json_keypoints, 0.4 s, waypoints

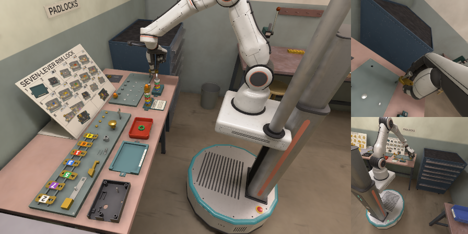R 661 -139 894, 1 -3 -100, 20 -98 3, 22, tips 22 45 176, 33 87 178, 8 89 178, -15 60 80, -31 59 72. Base. Camera 148 850 1443, 26 -72 -65, -93 -36 3
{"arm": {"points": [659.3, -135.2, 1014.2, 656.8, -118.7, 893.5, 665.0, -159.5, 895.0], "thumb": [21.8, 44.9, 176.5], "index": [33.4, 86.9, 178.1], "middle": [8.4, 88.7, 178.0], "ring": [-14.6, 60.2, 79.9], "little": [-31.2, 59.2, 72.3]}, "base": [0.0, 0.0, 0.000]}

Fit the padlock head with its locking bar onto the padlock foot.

{"arm": {"points": [659.1, -135.3, 1047.5, 658.1, -126.0, 927.1, 663.4, -152.1, 928.0], "thumb": [22.6, 58.7, 172.7], "index": [32.5, 80.9, 176.4], "middle": [8.8, 81.7, 175.9], "ring": [-15.0, 60.6, 79.7], "little": [-30.5, 59.1, 72.1]}}
